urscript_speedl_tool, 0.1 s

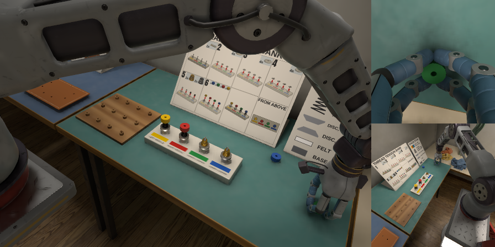R 371 553 383, -1 100 0, 25 0 97, 0, tips 19 -6 146, 18 8 146, -18 10 145, -18 -9 146. Base. Camera 575, 4 62 79, 100 -6 0

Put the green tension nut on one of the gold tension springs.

speedl(in_tool([0.024, 0.004, -0.122, 0.00, 0.00, -0.13]), a=5)
rq_move(255)
set_thumb([0.000, 0.000, 0.000])
set_index([0.000, 0.000, 0.000])
set_middle([0.000, 0.000, 0.000])
set_ring([0.000, 0.000, 0.000])
set_base([0.000, 0.000, 0.00])
